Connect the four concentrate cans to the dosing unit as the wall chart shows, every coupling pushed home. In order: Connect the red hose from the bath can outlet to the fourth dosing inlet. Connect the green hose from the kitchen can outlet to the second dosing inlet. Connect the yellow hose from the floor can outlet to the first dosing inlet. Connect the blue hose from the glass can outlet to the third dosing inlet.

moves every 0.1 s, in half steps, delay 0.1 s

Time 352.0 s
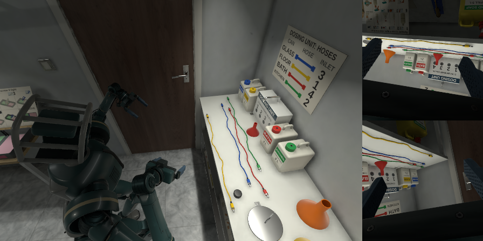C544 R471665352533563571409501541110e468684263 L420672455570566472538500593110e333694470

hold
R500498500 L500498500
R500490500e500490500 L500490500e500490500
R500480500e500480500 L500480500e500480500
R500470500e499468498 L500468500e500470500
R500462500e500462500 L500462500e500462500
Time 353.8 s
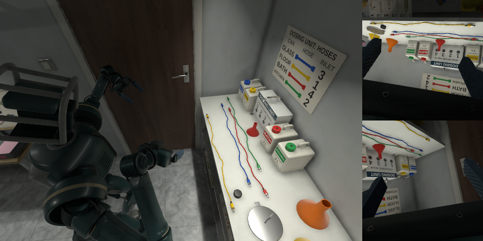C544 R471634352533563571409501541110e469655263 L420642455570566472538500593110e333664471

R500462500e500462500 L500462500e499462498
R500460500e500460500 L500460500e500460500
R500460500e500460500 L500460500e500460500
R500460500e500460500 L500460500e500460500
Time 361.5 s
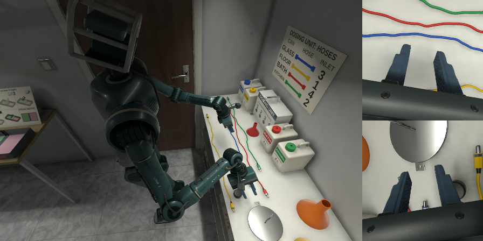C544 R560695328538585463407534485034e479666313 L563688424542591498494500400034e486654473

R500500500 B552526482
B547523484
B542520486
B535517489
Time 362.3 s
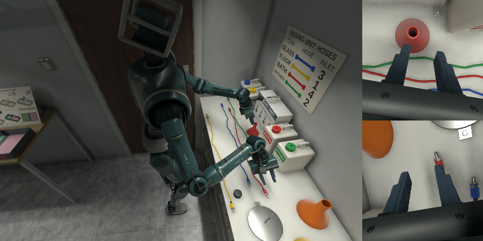C544 R582695340535585460406534492034e498666329 L593688435542591495487500401034e516654488

hold
hold
hold
hold
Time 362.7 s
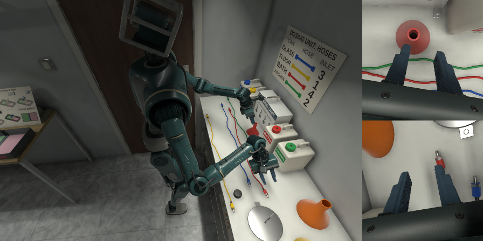C544 R582695340535585460406534492034e498666329 L592688435542591495487500401034e516654488

L507512505500500500510
L517526511
L526542515500498500500
L529546516
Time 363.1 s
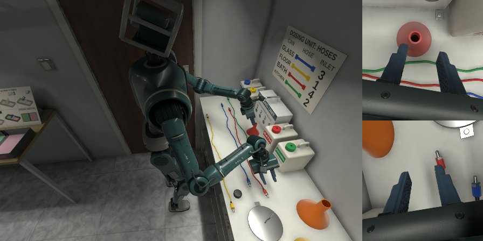C544 R582695340535585460406534492034e498666329 L594691436542591495487501401044e516654488

L525544512
L519538506
L514532501
L509524500
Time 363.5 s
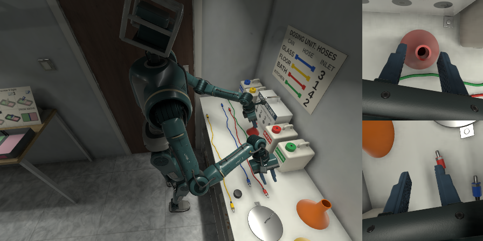C544 R582695340535585460406534492034e498666329 L600700438542591495488500401044e516654486

L504512500
hold
L500500500
L500500500498500501497
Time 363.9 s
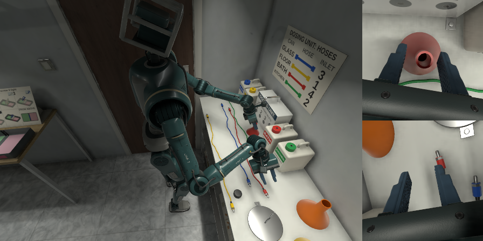C544 R582695340535585460406534492034e498666329 L601703438542591495488500401044e516654484

hold
L500500500500500500497
L500500500
L500500500500500500497
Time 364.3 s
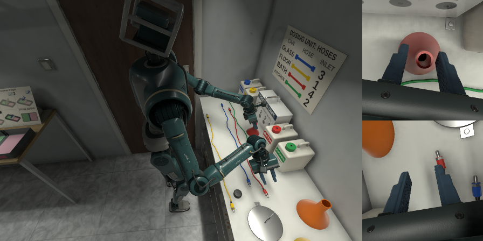C544 R582695340535585460406534492034e498666329 L601703438542591495488500401040e516654484

hold
L500500500500500500497
hold
L500500500500500500497
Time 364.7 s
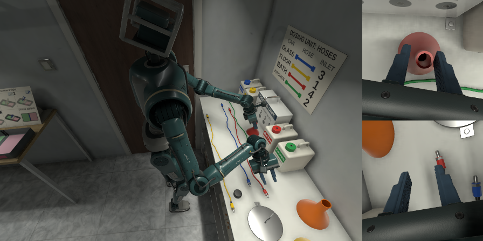C544 R582695340535585460406534492034e498666329 L601703438542591495488500401034e516654484

hold
L500500500500500500497
hold
L500500500500500500497
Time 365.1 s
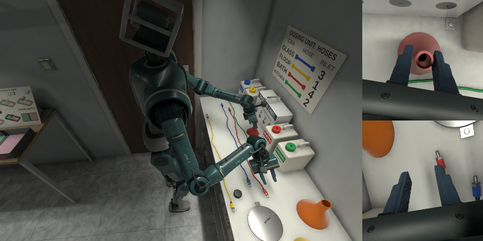C544 R582695340535585460406534492034e498666329 L601703438542591495488500401028e516654484

hold
L500500500500500500497
hold
L500500500500500500497
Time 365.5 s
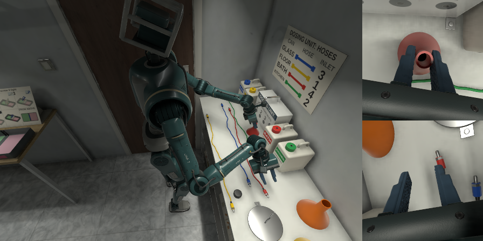C544 R582695340535585460406534492034e498666329 L601703438542591495488500401022e516654484

hold
L500500500500500500497
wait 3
L494500501
L489500501
L481500503
